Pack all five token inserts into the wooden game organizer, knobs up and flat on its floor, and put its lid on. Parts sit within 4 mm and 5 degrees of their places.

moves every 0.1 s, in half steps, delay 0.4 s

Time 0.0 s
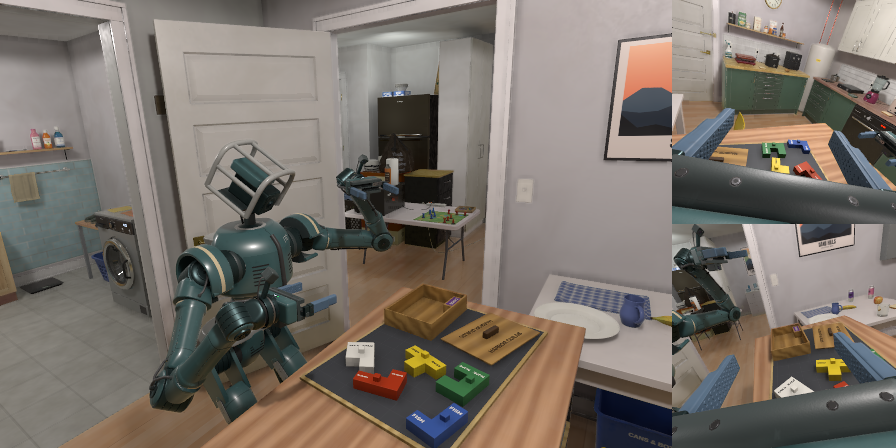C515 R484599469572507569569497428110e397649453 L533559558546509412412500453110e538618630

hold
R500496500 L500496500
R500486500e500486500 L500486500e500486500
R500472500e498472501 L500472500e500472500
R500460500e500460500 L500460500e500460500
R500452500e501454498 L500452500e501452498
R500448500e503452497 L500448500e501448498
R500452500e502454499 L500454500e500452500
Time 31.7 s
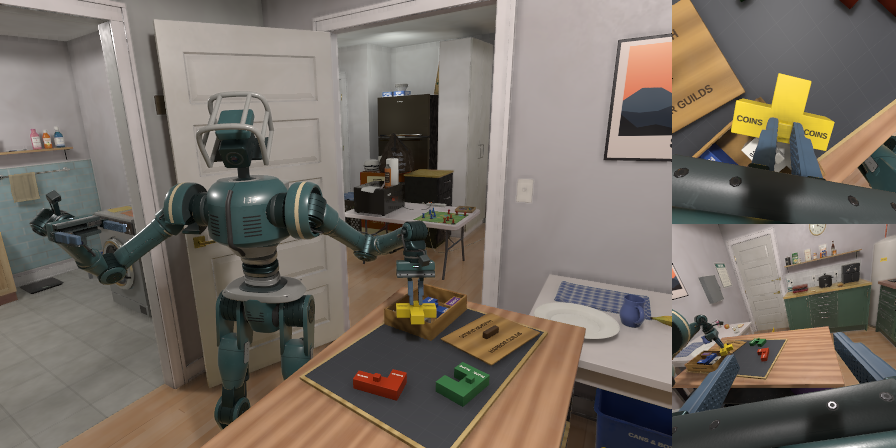C515 R352563490590507457457497410110e306613565 L554639530500598478400500503016e523617600

L502504586500438500500
L501508566501452502500
L502512539501472502500
L500512516500488500500
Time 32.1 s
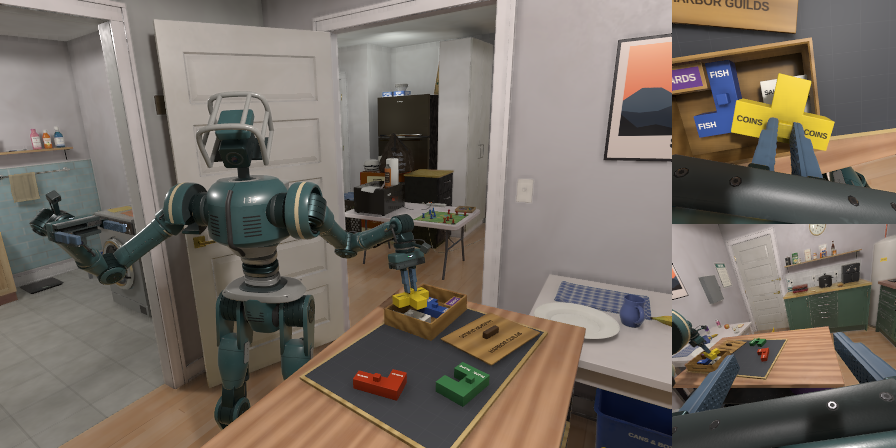C515 R352563490590507457457497410110e306613565 L554640553512597481414500449016e505618613

L501510504
hold
hold
hold
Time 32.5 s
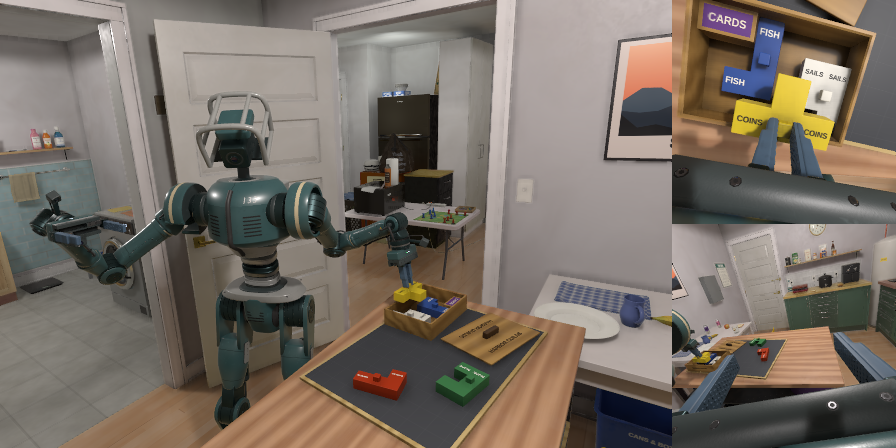C515 R352563490590507457457497410110e306613565 L555642565516598485433499426016e493618617

L500502500
L500506500502500499500
L499514498
L499520498
L500524500
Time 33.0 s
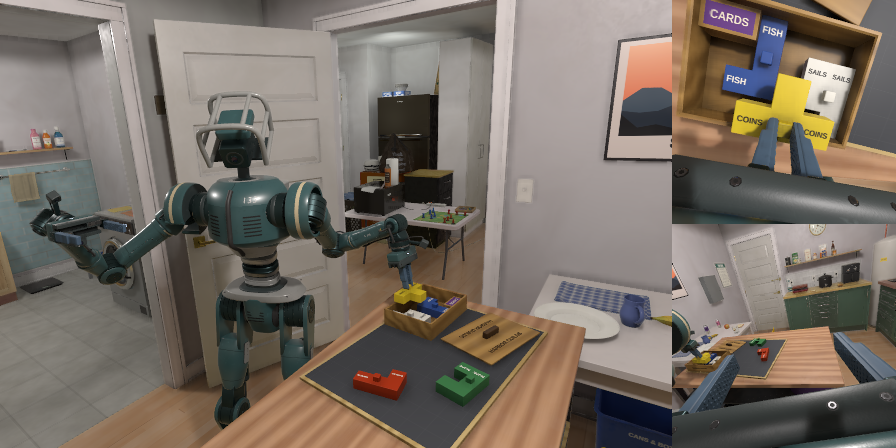C515 R352563490590507457457497410110e306613565 L555643565516598485434500425016e492619617

L500526500
L500526500
L498526501
L498526501e487512491
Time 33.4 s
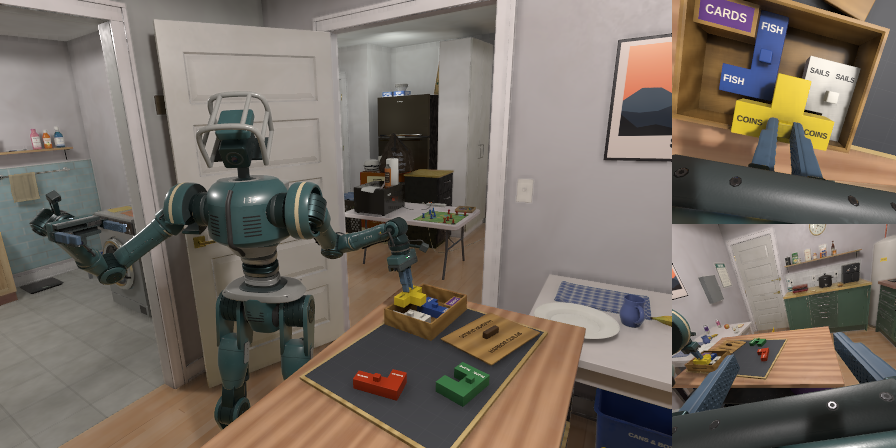C515 R352563490590507457457497410110e306613565 L555646565517598486434501425016e491620617

L500526500
L500526500
L500522500
L500516500
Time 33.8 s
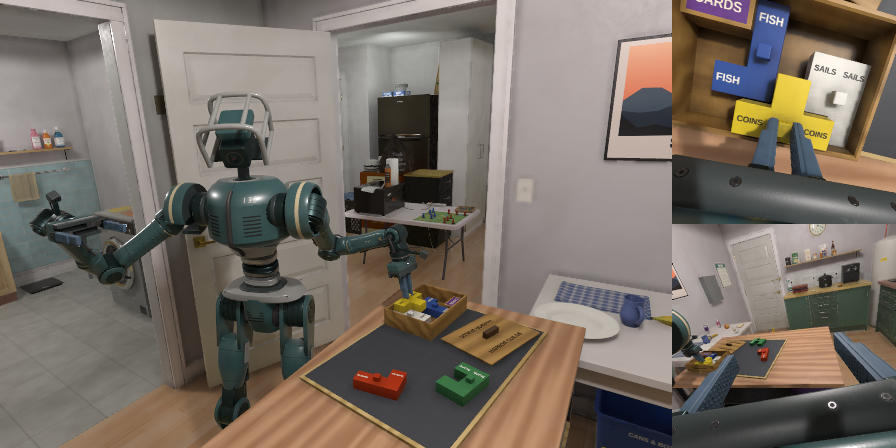C515 R352563490590507457457497410110e306613565 L555652565516598486434501425016e489621616

L500508500
hold
hold
L500502500500500500510
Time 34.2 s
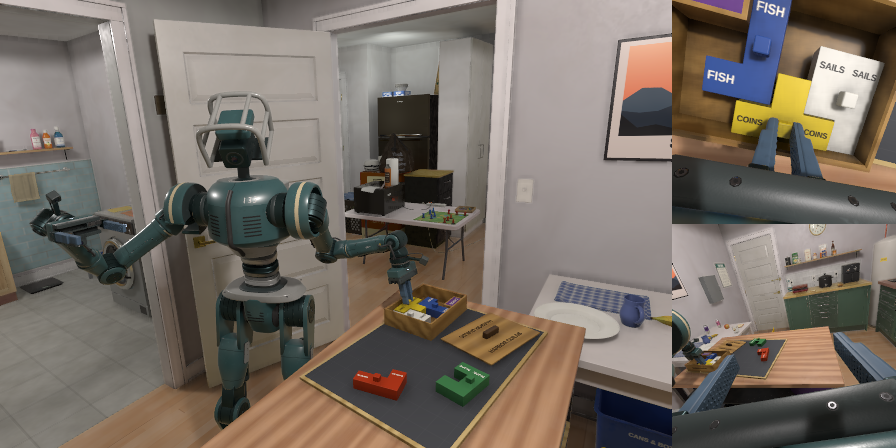C515 R352563490590507457457497410110e306613565 L555657565517598486434501425016e486623615

hold
hold
hold
L500494500
L500486500
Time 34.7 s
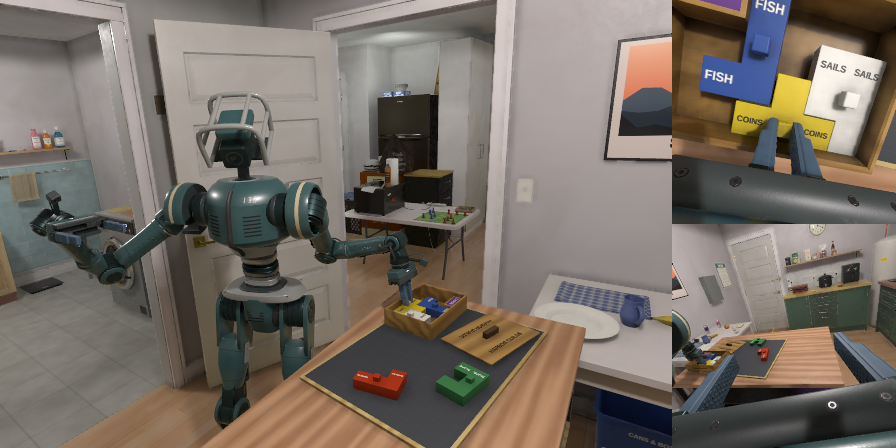C515 R352563490590507457457497410110e306613565 L555658565516598486434500425017e486623614

L498468494500504500510
L494446485500508500500
L486438460499516498500
L475450428498528499500e548500487
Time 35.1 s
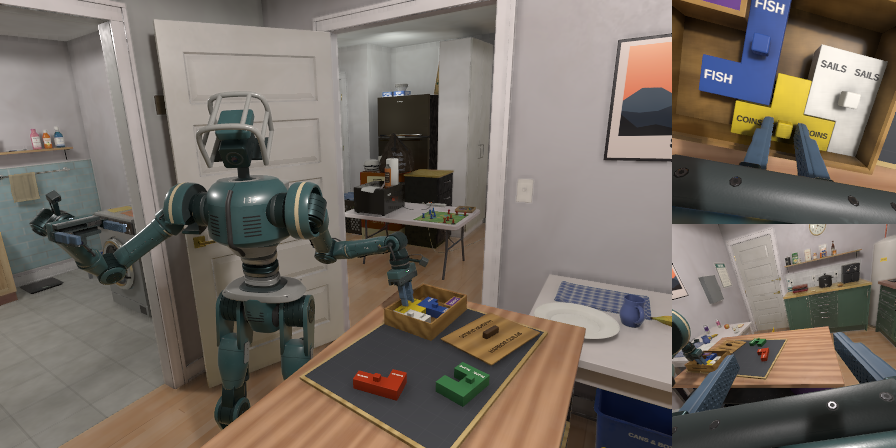C515 R352563490590507457457497410110e306613565 L555658565516598486434500425026e486623615

L466470401498540499500e555510473
L460486386498546499500e561514464
L457496381496548499500e565516456
L456500379496550499500e570512451
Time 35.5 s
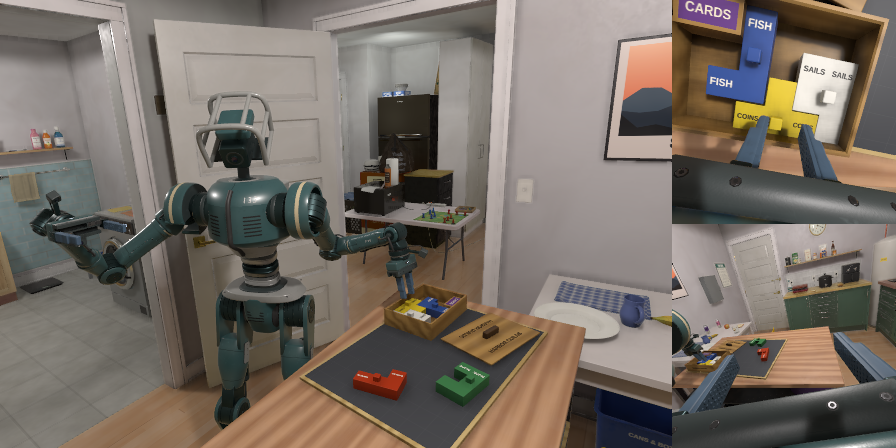C515 R352563490590507457457497410110e306613565 L553648561516597485429501429036e491621616

L456500379496550499500e585490455
L457498381496548499500e589484446
L457500381494548502500
L456500379494550502500
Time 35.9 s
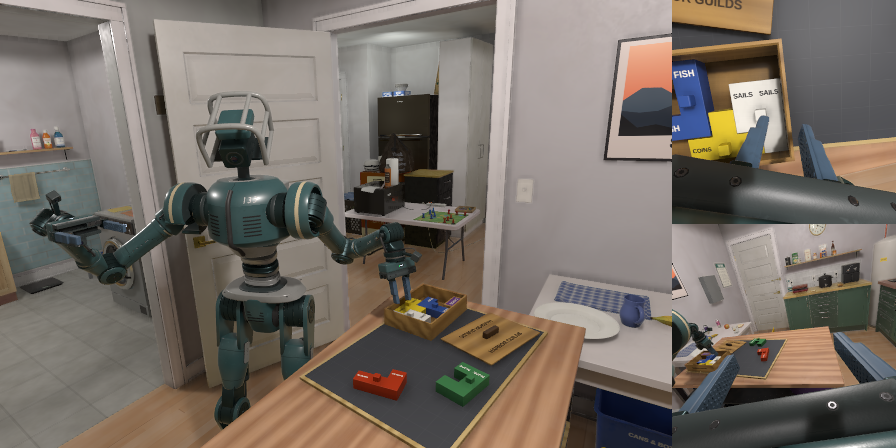C515 R352563490590507457457497410110e306613565 L545644538512597478411501455036e504623608

L456500379494550502500
L456500379494548502500
L459502381494548502500
L460508384496546501500
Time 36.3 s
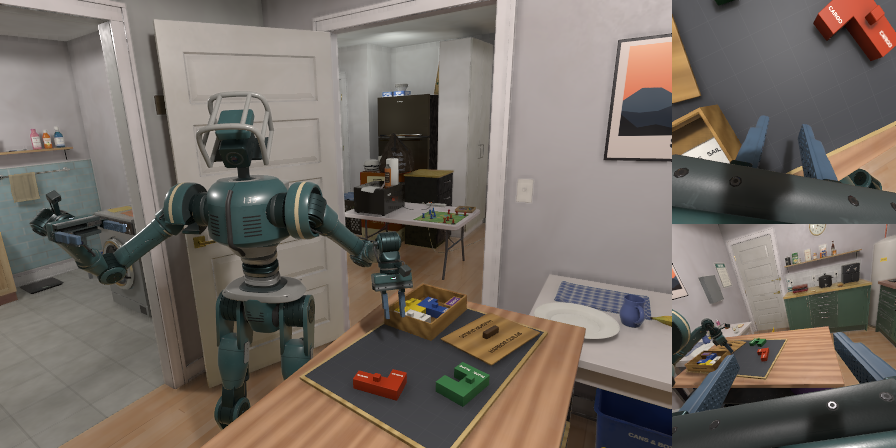C515 R352563490590507457457497410110e306613565 L535643513503596473400500490036e522622595

L466514401496538501500
L476518430496526501500
L486516460496514501500
L494512483
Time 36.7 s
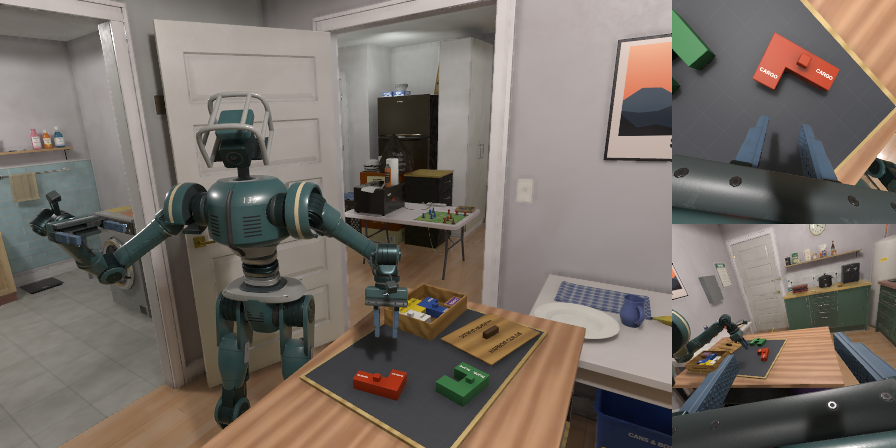C515 R352563490590507457457497410110e306613565 L526644487492595471404500526036e536619573

L498506494
hold
hold
hold
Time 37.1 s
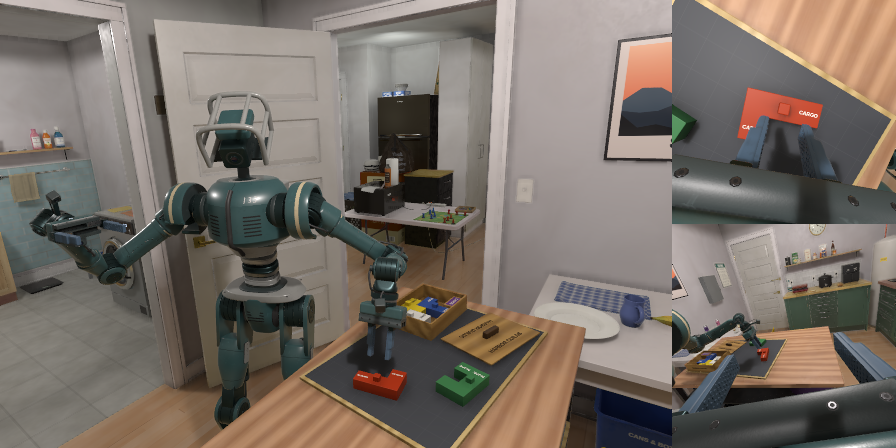C515 R352563490590507457457497410110e306613565 L520647472486595472411501546036e540615559

L499504498501500502500
L499510496
L498522492
L496534491
L493540489e488516495
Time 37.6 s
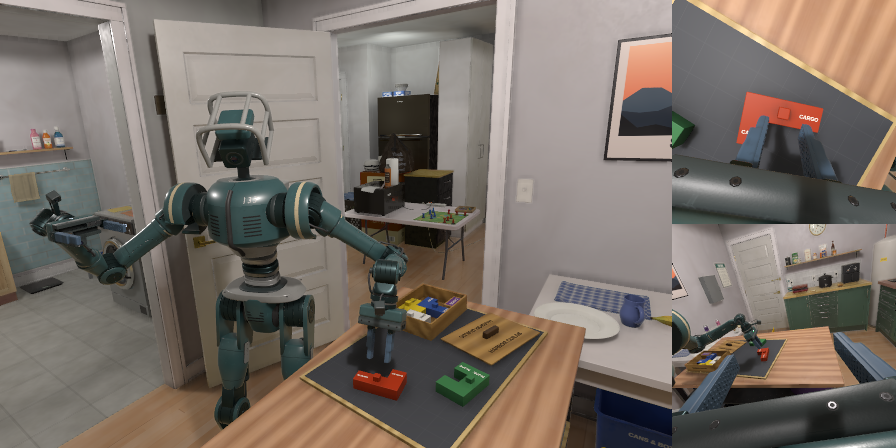C515 R352563490590507457457497410110e306613565 L520648471486595471411501546036e540616559

L495538489500500500490
L496526491
L498514494
L499506498
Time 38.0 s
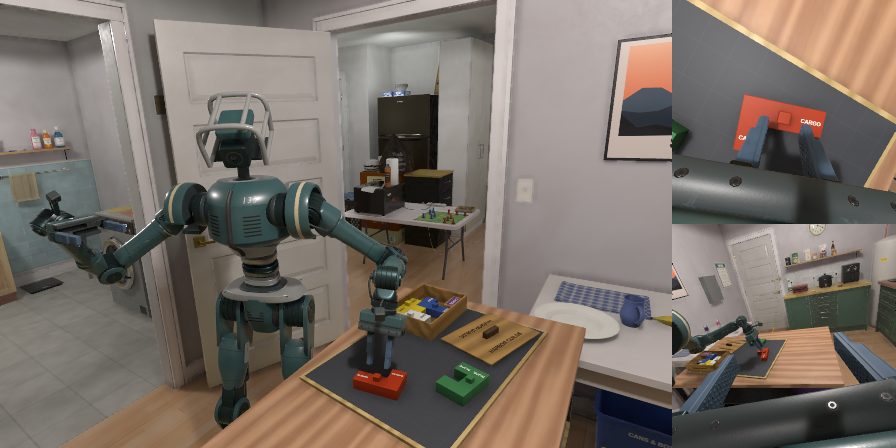C515 R352563490590507457457497410110e306613565 L519652470485595471411500546036e540616558

hold
hold
L500500500500500500482
hold
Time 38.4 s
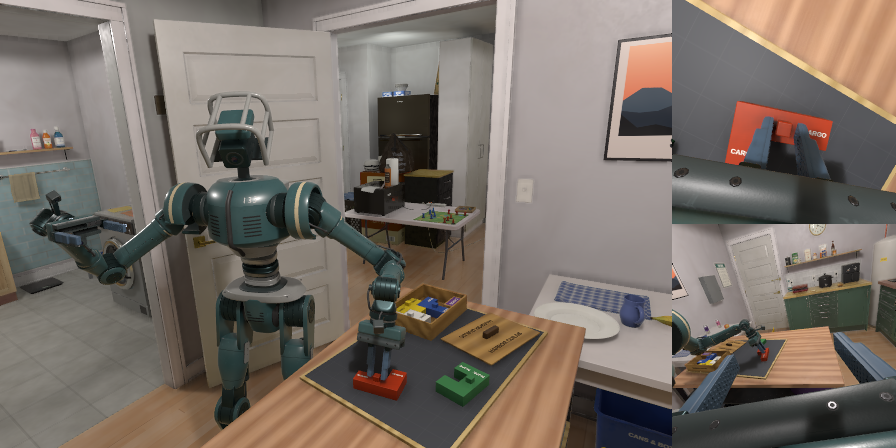C515 R352563490590507457457497410110e306613565 L518658468485595472411500546026e538619557

hold
hold
hold
hold
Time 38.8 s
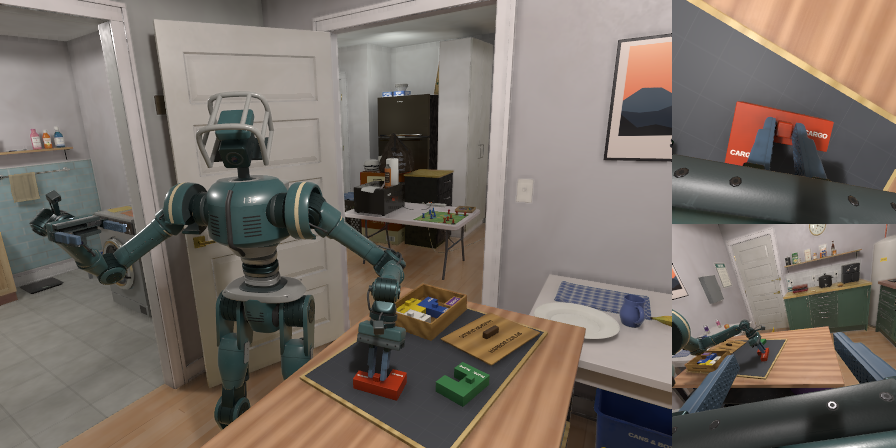C515 R352563490590507457457497410110e306613565 L518658468485595471411500546017e538619557

L504490507500496500500
L513478517500490500500
L531452541500478500500
L549428568500464500500
L562422587500454500500
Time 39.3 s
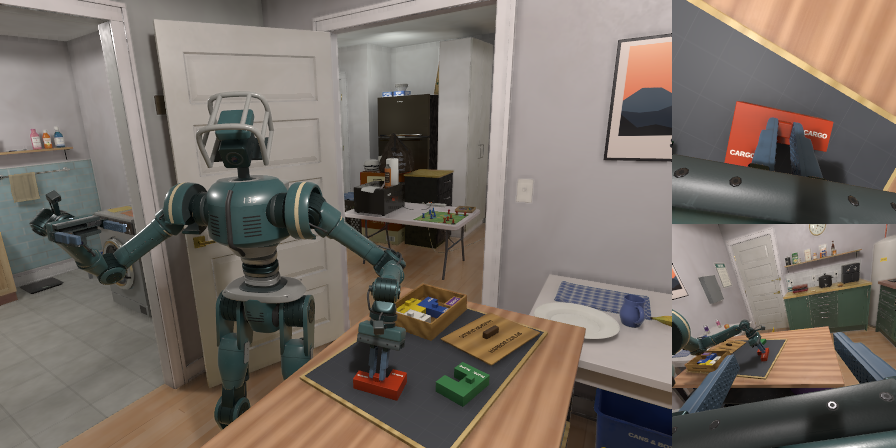C515 R352563490590507457457497410110e306613565 L518658468485595472411500546016e538619557

L571432597500448500500e474512577
L574458601502446499500e462518578
L574482603502446499500
L574496603502446499500
